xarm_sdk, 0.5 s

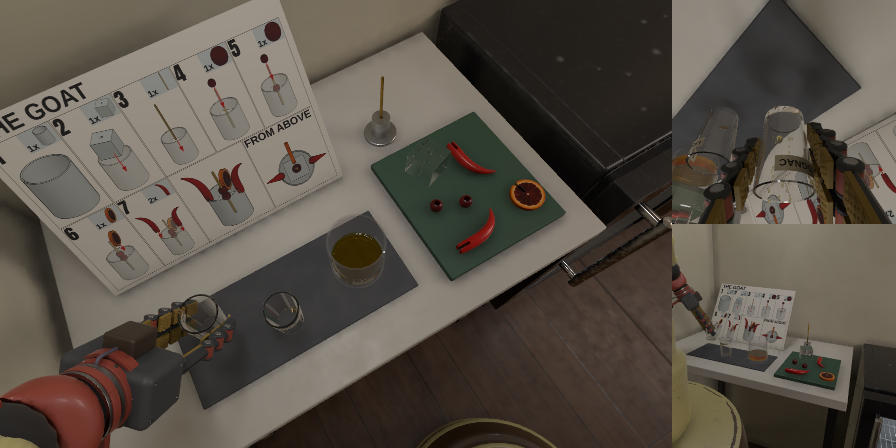R 506 454 89, 45 -23 -86, 45 89 -1, 45. Camera 366 274 610, 41 -3 -91, -21 -97 -7
arm.set_servo_cartesian([506.1, 454.3, 89.0, -179.4, 30.6, 153.8])
arm.set_gripper_position(290)

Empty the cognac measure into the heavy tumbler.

arm.set_servo_cartesian([501.7, 468.5, 36.4, -177.6, 36.1, 156.2])
arm.set_gripper_position(242)
